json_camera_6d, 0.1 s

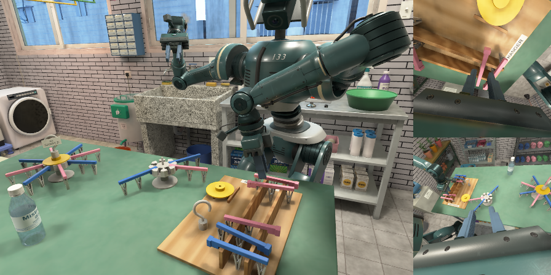R -131 -308 978, -2 86 -50, -100 1 6, 30. L 159 97 710, 29 92 28, 33 -37 87, 26. Base. Camera 462, -4 -93 -37
{"right": {"position": [-0.131, -0.308, 0.978], "rotation": [-0.062, -0.504, -0.861, -0.998, 0.015, 0.064], "gripper": 0.030}, "left": {"position": [0.159, 0.097, 0.710], "rotation": [-0.898, 0.157, 0.410, 0.333, -0.366, 0.869], "gripper": 0.026}, "base": [0.000, 0.000, 0.000]}

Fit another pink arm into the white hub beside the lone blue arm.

{"right": {"position": [-0.130, -0.307, 0.978], "rotation": [-0.063, -0.504, -0.862, -0.998, 0.015, 0.064], "gripper": 0.030}, "left": {"position": [0.156, 0.102, 0.714], "rotation": [-0.899, 0.157, 0.409, 0.332, -0.365, 0.870], "gripper": 0.026}, "base": [0.000, 0.000, 0.000]}
